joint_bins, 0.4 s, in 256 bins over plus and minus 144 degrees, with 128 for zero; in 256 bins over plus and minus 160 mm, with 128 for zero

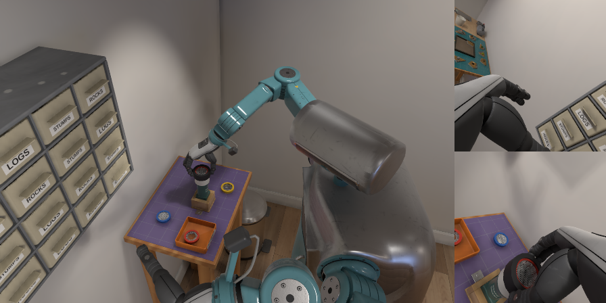R joints 125 68 -115 129 66 -60 58, 475 -252 167, -1 0 -100, 98 19 0, 52, tips 16 12 124, 21 80 125, 4 79 125. L joints 36 104 26 125 76 -74 145, 444 384 555, 89 -43 -15, -40 -89 21, 96, tips 15 12 123, 21 -106 124, 4 -106 125. Torso joints 266. Base. Camera 272 578 971, 10 -76 -64, -99 -13 0

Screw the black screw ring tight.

124 113 131 125 128 101 173 99 128 122 130 129 132 129 128 131 129 128 127 128 129 127 128 128 255 128 128 128 128 128 128 128 128 128 131 128 128 128
